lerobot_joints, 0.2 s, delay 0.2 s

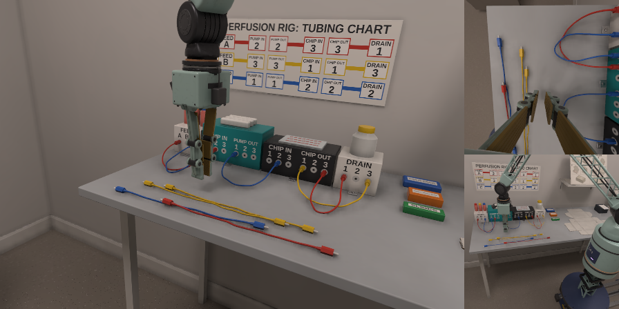R joints 26 48 100 -2 33 -16, 741 -355 60, -2 -1 -100, -15 -99 1, 19. Torso joints 164. Base. Camera 358 259 343, 42 -85 -32, -89 -46 6
{"j1.pos": 26.1, "j2.pos": 47.9, "j3.pos": 100.2, "j4.pos": -1.9, "j5.pos": 32.6, "j6.pos": -16.1, "grip.pos": 11, "t1.pos": 163.7, "forward.pos": 0.0, "left.pos": 0.0, "turn_left.pos": 0.0}

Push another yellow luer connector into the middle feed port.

{"j1.pos": 22.3, "j2.pos": 50.2, "j3.pos": 95.3, "j4.pos": 0.1, "j5.pos": 34.3, "j6.pos": -23.1, "grip.pos": 11, "t1.pos": 163.8, "forward.pos": -0.1, "left.pos": 0.0, "turn_left.pos": 0.0}
